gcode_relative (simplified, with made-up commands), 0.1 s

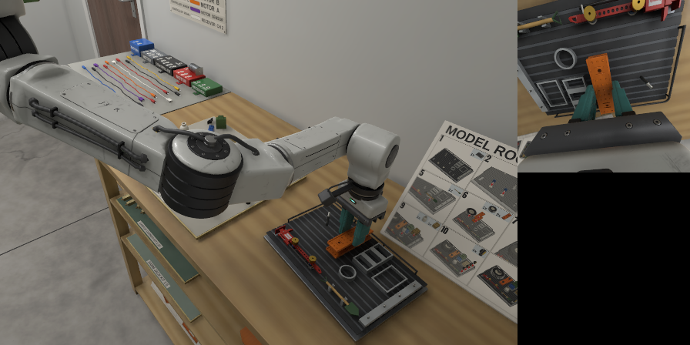R 809 -396 66, 0 0 -100, 15 99 0, 31. Base. Camera 270 -661 649, 55 58 -60, 74 -67 3

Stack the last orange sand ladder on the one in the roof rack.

G91 G1 X0.3 Y-0.2 Z-1.5 A0.0 B0.0 C0.0 S20.4
